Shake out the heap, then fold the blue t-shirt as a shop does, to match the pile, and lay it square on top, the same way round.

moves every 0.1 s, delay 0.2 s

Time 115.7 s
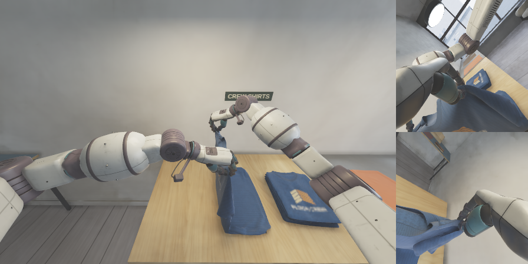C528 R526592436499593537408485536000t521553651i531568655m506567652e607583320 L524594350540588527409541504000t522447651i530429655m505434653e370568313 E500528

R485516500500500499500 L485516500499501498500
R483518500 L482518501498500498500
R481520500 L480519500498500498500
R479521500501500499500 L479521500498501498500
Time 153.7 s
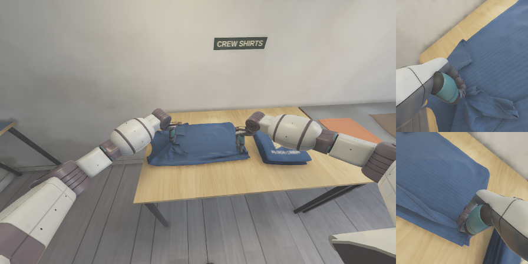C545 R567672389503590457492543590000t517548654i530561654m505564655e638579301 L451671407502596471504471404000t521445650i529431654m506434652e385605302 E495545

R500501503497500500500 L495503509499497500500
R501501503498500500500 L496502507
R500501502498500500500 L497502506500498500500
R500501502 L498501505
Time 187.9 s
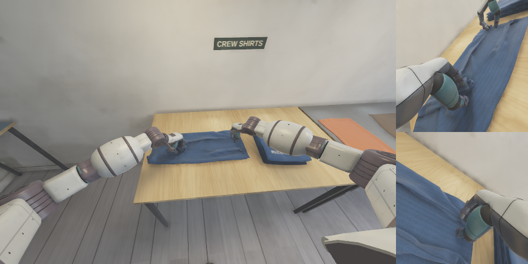C545 R564674412500600495492505600028t521534653i530582654m506583655e635586301 L464669387502600503450503413030t521467653i530417655m506417654e368606284 E495545

R503491491495500500500t500498500i500502500m500501500e505489500 L501491494498502501500t500501500i500499500m500498500
R504478490500500500500t500498500m500502500e511487494 L498480492499504500500i500499500m500499500
R503467490503498500500 L495470491499505500500t500502500i500499500m500499500
R504464493503495500500t500499500i500501500 L491468492500506500500
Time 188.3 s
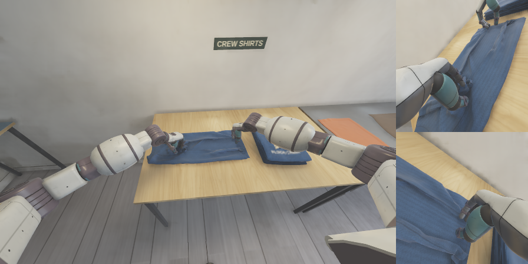C545 R565667408501600491491509599031t521532653i530584654m506584655e637582301 L463663385500600500446501416032t521468653i530416655m506416654e366603285 E495545

R505469496502491501500t500498500i500502500m500501500 L488474492500508500500i500499500m500499500e483479498
R507472500501490501500m500501500 L483477493499508500500i500499500
R509473502501490501500m500502500 L480477493499508500500t501501500i500498500m500498500
R511474502501489501500 L477478491499508500500i500499500m500499500
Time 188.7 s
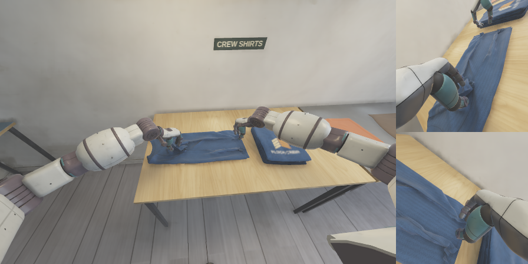C545 R568653407501600494479506597034t521531653i530586654m506585655e643575297 L458651381500600501437500422034t521469653i530415655m506415654e359594284 E495545

R514475501502490501500t500499500i500501500 L475479490500507500500t500502500i500499500m500499500
R516477502502491501500 L473481490500507500500t500501500
R517479503501491501500t500499500i500501500m500501500 L471483490499507500500t500501500i500499500m500499500
R516482504501491501500 L470486491499506500500
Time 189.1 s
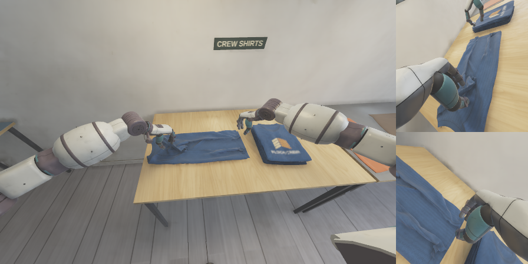C544 R574643408501600497464503593036t521530653i530586654m506586655e648569293 L447642377500600501429501430037t521470653i530414655m506414655e350586278 E495545

R516485505501492500500t500499500i500501500 L471489491499506499500t500501500i500499500m500499500
R516487505501493500500e505490497 L472491491499505500500
R515488504501494501500 L473491492499504500500t500501500m500499500
R515490503500495501500 L475493492499504500500
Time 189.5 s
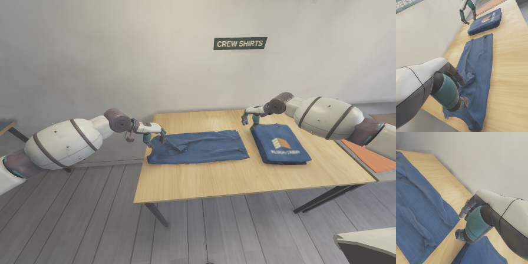C545 R581636410501600499453501588038t521529653i530587654m506587655e651565291 L434637373500600501423500436038t521471653i530413655m506413655e343579270 E495545

R515491504500495500500 L476495492499504500500
R512493504501495500500 L478496493500504500500
R511495504501496500500t500499500i500501500m500501500 L480497494500503500500t500501500i500499500
R511496503500496500500 L481497495499503500500e493490490
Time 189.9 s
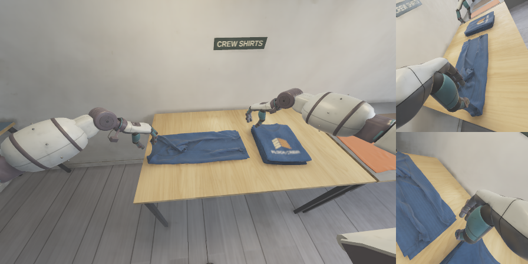C545 R587633411500600500446500584038t521529653i530587654m506587655e652563290 L424635369500600501420501440039t521471653i530413655m506412655e339575263 E495545

R510496503500497501500 L483497495
R506498502501498501500 L489498497500501500500
hold
hold
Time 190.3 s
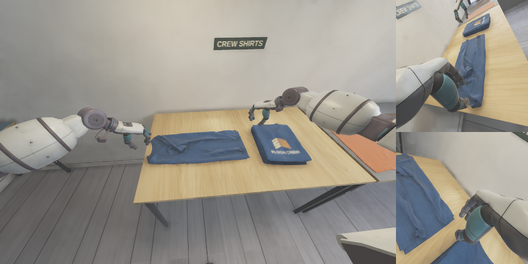C545 R590632412499600501443499582040t521528653i530588655m506588655e652563289 L418634368500600501418501443040t521472653i530412655m506412655e336572259 E495545

L501500501
hold
hold
R499500500 L499500499
